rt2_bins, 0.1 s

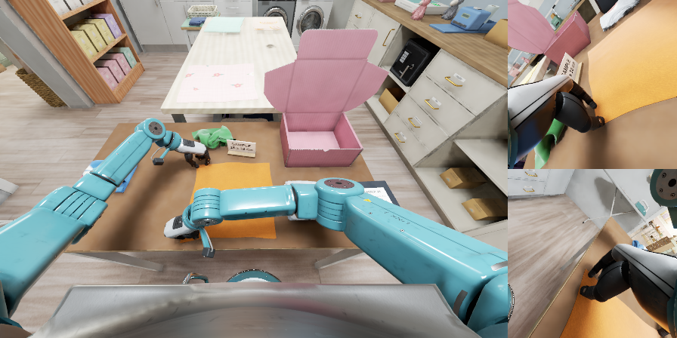R 271 203 815, 0 0 -100, -1 100 0, 12, tips 15 28 125, 15 66 125, 6 43 75. L 554 212 815, 0 -1 -100, -32 95 -1, 11, tips 15 -28 125, 15 -65 125, 7 -43 74. Base. Head 0 54. Camera 136 -1 1365, 58 0 -81, 0 -100 0

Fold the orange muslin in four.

0 128 127 128 128 128 128 243 128 129 128 128 127 128 128 128 128 129 127 128 128 128 128 244 128 127 128 128 130 128 128 128 128 128 128 128 128 128
